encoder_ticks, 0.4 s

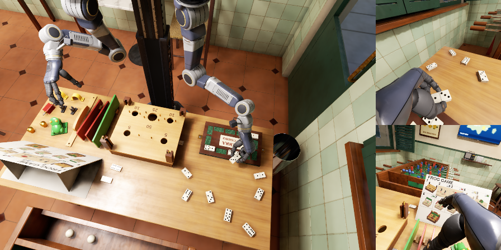R joints 14 -13 41 138 57 -91 -11, 330 -271 1054, 30 40 -87, 95 -23 22, 96, tips 15 -12 123, 21 106 124, 4 106 125, -13 107 122, -28 104 102. L joints 41 12 9 81 31 -58 -4, 470 460 857, 36 -37 -86, -71 -70 0, 11, tips 15 -28 124, 15 -64 126, 7 -45 63, -10 -43 56, -22 -42 51. Torso joints 671. Base. Camera 833 253 1789, -48 -3 -88, -9 100 2
2206,1902,2518,3620,2698,1009,1927,96,15,-12,123,21,106,124,4,106,125,-13,107,122,-28,104,102,2520,2182,2147,2970,2406,1385,2005,11,15,-28,124,15,-64,126,7,-45,63,-10,-43,56,-22,-42,51,671,0,0,2048

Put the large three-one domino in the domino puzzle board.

2206,1902,2518,3620,2698,1010,1927,96,15,-12,123,21,106,124,4,106,125,-13,107,122,-28,104,102,2615,2204,2176,2951,2510,1186,1732,0,16,-36,122,16,-55,124,7,-45,63,-10,-43,56,-21,-42,51,671,0,0,2048
